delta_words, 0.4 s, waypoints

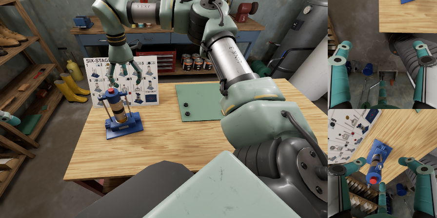R -157 338 474, 0 100 0, 28 0 -96, 83, tips 0 -50 146, 43 25 147, -43 25 147. L -411 245 137, 0 100 0, 82 0 57, 142, tips 0 82 147, 71 -41 147, -71 -41 147. Base. Head -35 48. Camera 640, 0 74 67, 100 0 0

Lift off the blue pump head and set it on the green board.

R left 70 down 6 near 29 ccw 2 open 1t500500500i500500500m500500500 L near 1 B500500500
